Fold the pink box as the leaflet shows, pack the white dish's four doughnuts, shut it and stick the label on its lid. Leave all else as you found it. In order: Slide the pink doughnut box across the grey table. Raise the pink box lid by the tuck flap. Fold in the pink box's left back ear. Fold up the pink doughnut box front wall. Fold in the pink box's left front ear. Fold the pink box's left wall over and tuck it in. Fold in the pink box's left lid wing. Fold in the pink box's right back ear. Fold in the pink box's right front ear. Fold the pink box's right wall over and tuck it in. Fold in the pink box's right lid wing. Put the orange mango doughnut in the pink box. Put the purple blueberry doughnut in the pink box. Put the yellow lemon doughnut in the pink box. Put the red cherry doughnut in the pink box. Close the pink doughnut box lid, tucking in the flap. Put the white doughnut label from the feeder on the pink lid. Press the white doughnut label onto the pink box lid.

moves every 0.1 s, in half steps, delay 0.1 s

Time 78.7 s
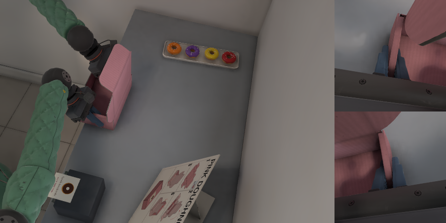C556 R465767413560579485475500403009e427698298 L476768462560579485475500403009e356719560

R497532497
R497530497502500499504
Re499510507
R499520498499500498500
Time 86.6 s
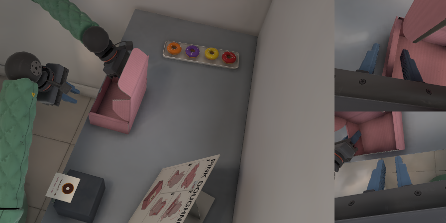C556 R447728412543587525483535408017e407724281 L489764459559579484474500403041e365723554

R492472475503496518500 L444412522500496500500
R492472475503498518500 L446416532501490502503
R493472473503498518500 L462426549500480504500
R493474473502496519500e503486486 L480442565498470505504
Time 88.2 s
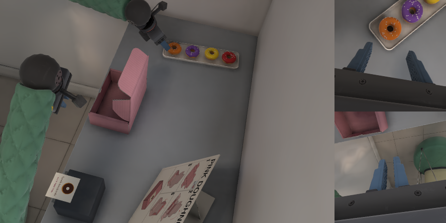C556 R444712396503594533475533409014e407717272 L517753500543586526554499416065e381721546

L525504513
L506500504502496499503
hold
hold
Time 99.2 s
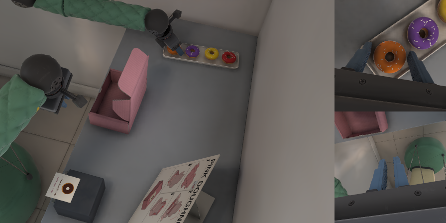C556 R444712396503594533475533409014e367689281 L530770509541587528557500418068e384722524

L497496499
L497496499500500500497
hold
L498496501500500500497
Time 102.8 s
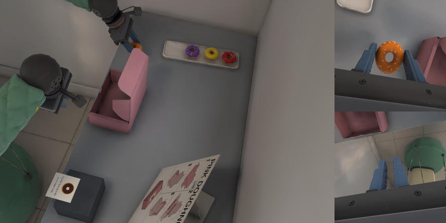C556 R444712396503594533475533409014e367689281 L487748480549586491481500402050e355710556

L452494399500516500500
L463498394
L469500389
L472500390
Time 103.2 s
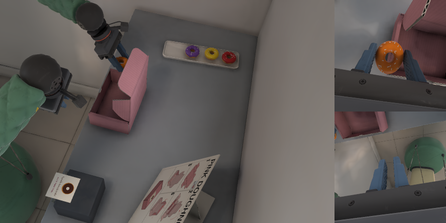C556 R444712396503594533475533409014e367689281 L480748461549586487474500403050e356714550

L475498391e528540425
L476500393498502501500e528538423
L481508395e525538417
L493520403e525534417
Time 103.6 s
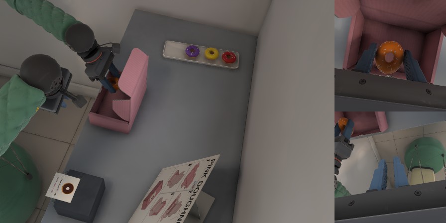C556 R444712396503594533475533409014e367689281 L475750435548587487474500404050e360725531

L518540431
L541560463500500500500
L544564485
L535558491
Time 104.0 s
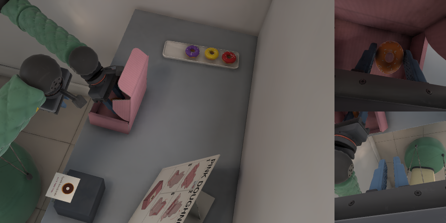C556 R444712396503594533475533409014e367689281 L480760425548587487474500404050e364728522

L520548496
L511540495500500500514
L503522497
hold
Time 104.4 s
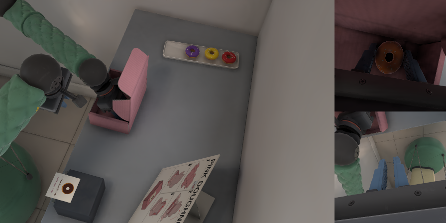C556 R444712396503594533475533409014e367689281 L485770424548587487474500404050e366729518

hold
hold
hold
L492472501
L480444504
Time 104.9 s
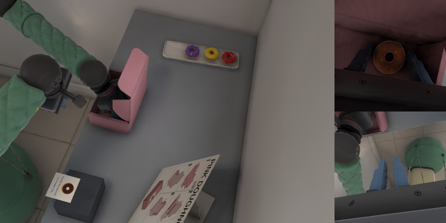C556 R444712396503594533475533409014e367689281 L485770424548587487474500404064e366729517

L461424510501500497500
L445420519
L453432542
L472446567e489476561
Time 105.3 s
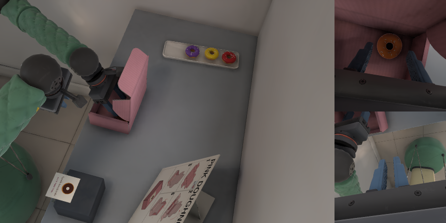C556 R444712396503594533475533409014e367689281 L478757427549586487474500404064e363728522

L494470587e496468571
L512486604500500500503
L522494606
L522494606
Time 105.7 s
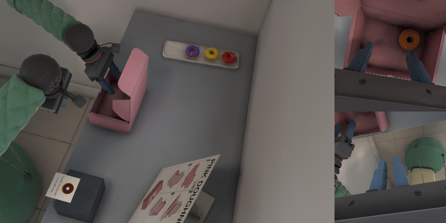C556 R444712396503594533475533409014e367689281 L476749444549586487474500404064e359722538

L523492603500498500500
L531492602500494500500
L548496590500484500500
L565500581500476500500
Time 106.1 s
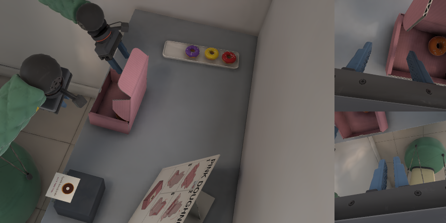C556 R444712396503594533475533409014e367689281 L482749467549586487475500403067e356713552

L579504562502468499500
L584506544502464499500
L586506537502462499500
L583504536500462500500
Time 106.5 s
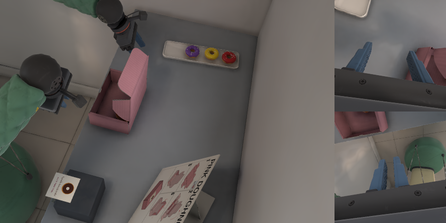C556 R444712396503594533475533409014e367689281 L500750482550587500500500400067e365716544

L581504537500462500500
L584504538502462499500
L584504538502462499500
L583504536502462499500
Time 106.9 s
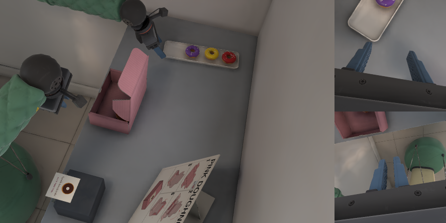C556 R444712396503594533475533409014e367689281 L519752491548587514528500404067e379720532

L582504534500462500500e584498437
L580504533499464498500
L567502530501470497500
L548502521502478499500
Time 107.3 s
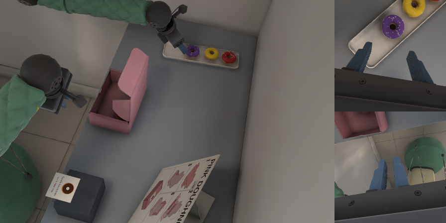C556 R444712396503594533475533409014e367689281 L534754498543587524550500413067e390720523

L524496511502486499500
L505494502
hold
hold
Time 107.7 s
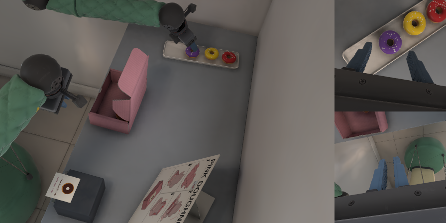C556 R444712396503594533475533409014e367689281 L541755501540587530559500419067e397719518

L509514505500502500500
L521534513
L528548519500502500500
L528552519500504500500
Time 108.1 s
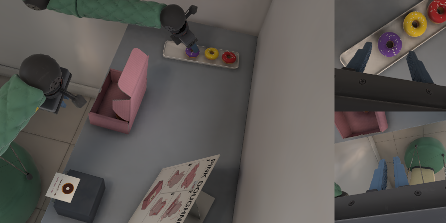C556 R444712396503594533475533409014e367689281 L543759503540587529559500419067e398718518

L519548514
L508534508
L501516502
hold
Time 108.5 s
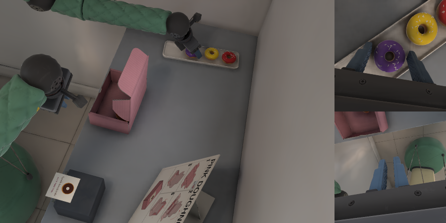C556 R444712396503594533475533409014e367689281 L548770506541587529557500418067e401718516

hold
L497496499499500498497
L497496499499500498496
hold
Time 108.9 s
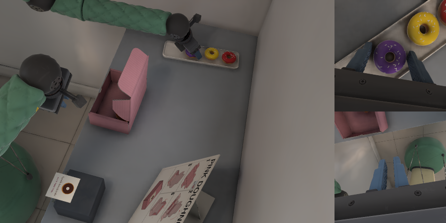C556 R444712396503594533475533409014e367689281 L548770506541587528557500418067e401718516

hold
L497496499500500500497
hold
L497496499500500500497
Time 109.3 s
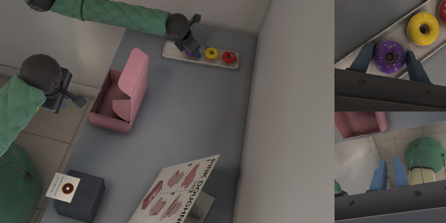C556 R444712396503594533475533409014e367689281 L548770506541587528557500418060e401718516

hold
hold
L497496499502500499497
hold
L497496499500500500500
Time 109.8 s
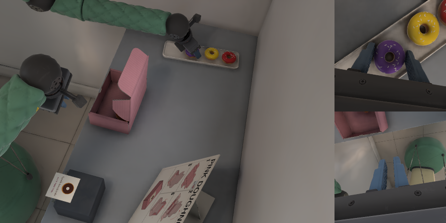C556 R444712396503594533475533409014e367689281 L548770506541586529557500418056e401718516

L497496499500500500497
L498496501500500500500
hold
hold
L497496499500500500497
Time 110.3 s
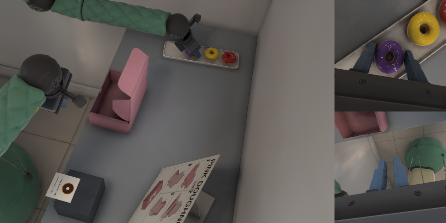C556 R444712396503594533475533409014e367689281 L548770506541586529557500418053e401718516

L497492499500500500496
L499470498500500500508
L497446497
L482432495500506500508e502490519
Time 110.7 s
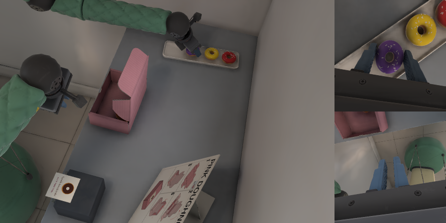C556 R444712396503594533475533409014e367689281 L548765506541587529557500418051e401717516

L464434487500514500500e485494531
L438450479500524500500e459502542
L417472468500530500500e440508548
L404482465500536500500
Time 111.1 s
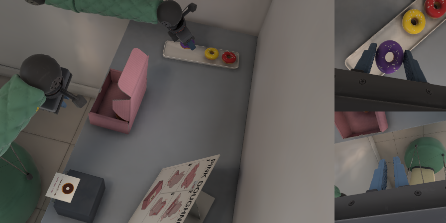C556 R444712396503594533475533409014e367689281 L537755501545586522543500410050e391718527

L404484463500538500500
L403486461500538500500
L404486465500536500500
L401484462498538501500
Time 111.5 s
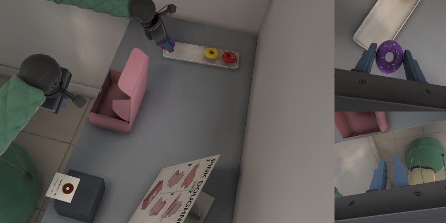C556 R444712396503594533475533409014e367689281 L519752495549586511521501402050e378718536

L404484463498538501500
L401484462500538500500
L405486461500536500500
L407486446500534500500
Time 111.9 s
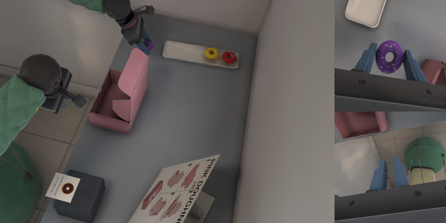C556 R444712396503594533475533409014e367689281 L499750487550586497494500400050e363713549

L416490432500530500500
L433494416501520502500
L452496405499512503500
L466498395
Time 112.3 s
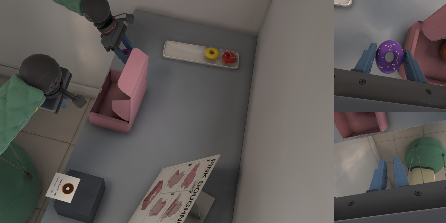C556 R444712396503594533475533409014e367689281 L483748471549587488476500403050e356711554

L475504397500502500500
L488512403
L501524410
L523544438
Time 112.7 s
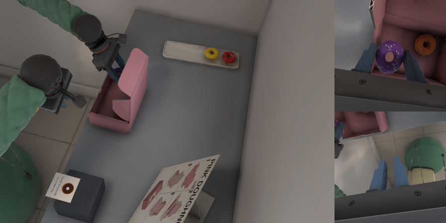C556 R444712396503594533475533409014e367689281 L480751450548587487474500403050e358719542

L543560468
L542560486
L531552491
L517546495
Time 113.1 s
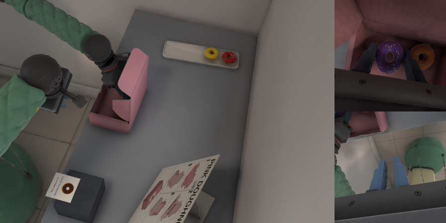C556 R444712396503594533475533409014e367689281 L488763443548587487474500403050e364724531

L509538496499500498513
L504522498
hold
hold
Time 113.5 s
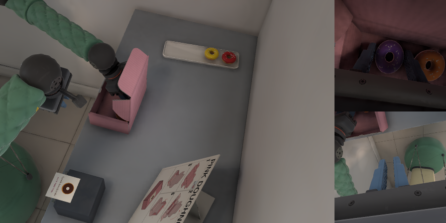C556 R444712396503594533475533409014e367689281 L490770443548586487474500403062e364725528

L497496499
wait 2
L490470502
L478442505
L458424509e497486529
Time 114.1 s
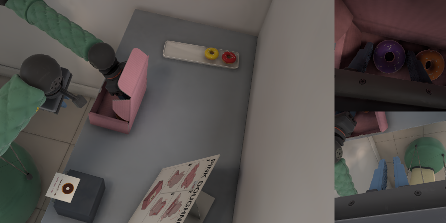C556 R444712396503594533475533409014e367689281 L489767443549586487474500403063e363725530

L444418518e489484540
L453430542e484478548
L470446567500500500503e482470558
L491468589
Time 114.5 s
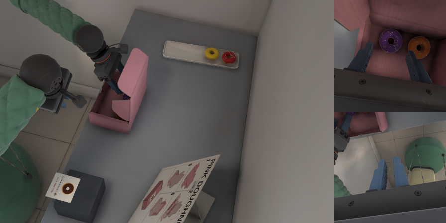C556 R444712396503594533475533409014e367689281 L481753448549586487474500403063e360721538

L509484601501500502503
L522492606501492502500
L527494604501484502500
L532500584499474503500
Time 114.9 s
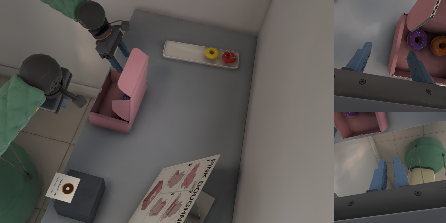C556 R444712396503594533475533409014e367689281 L482749469548587488476500403067e356712553

L544502566500468504500
L566504548501464506500
L589504535500466504500
L598504525500470504500
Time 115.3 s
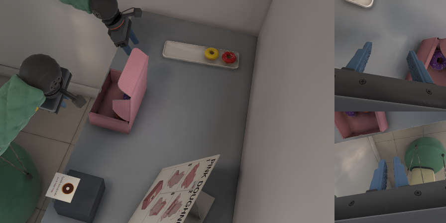C556 R444712396503594533475533409014e367689281 L492750484547588498497499400067e359714550

L601502522500472504500
L602500519500472504500
L603500521502472504500
L603500521501472502500
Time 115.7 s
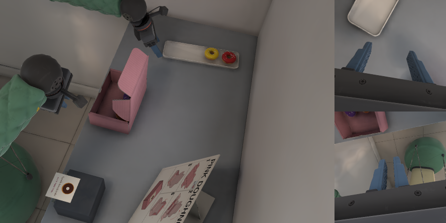C556 R444712396503594533475533409014e367689281 L514751490543590506519498402067e376717538

L602502519499472503500
L605500520500472504500
L603500521500472504500
L602500519499472503500
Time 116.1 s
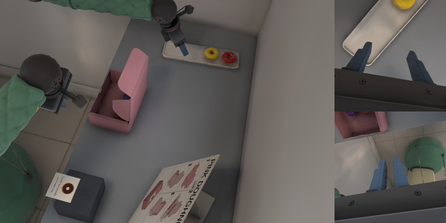C556 R444712396503594533475533409014e367689281 L537753494537592515539499408067e396716525

L597500519501474502500
L583498516501478502500
L561498511501484502500
L533496505
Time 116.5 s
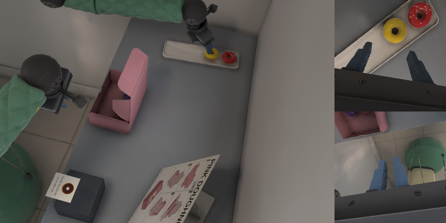C556 R444712396503594533475533409014e367689281 L557754499531593521555500417067e415710513

hold
hold
hold
L506514508
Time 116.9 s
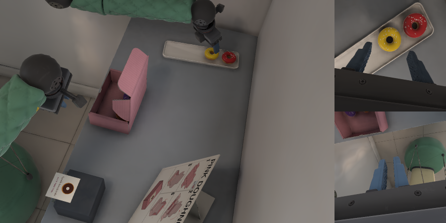C556 R444712396503594533475533409014e367689281 L562754500530593522558500419067e420707510

L517534514
L524550520
L527552521500502500500
L516548517
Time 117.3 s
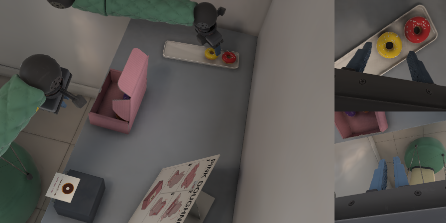C556 R444712396503594533475533409014e367689281 L565761502530593522558500419067e422706508

L508532508499502498500
L498514501
hold
L496498500
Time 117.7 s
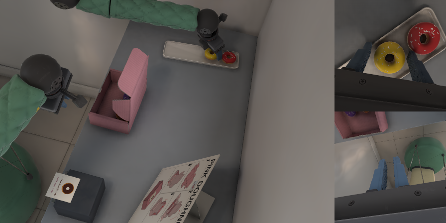C556 R444712396503594533475533409014e367689281 L568769505531593521557500418067e425705507

L497498499500500500497
hold
L497498499500500500497
hold
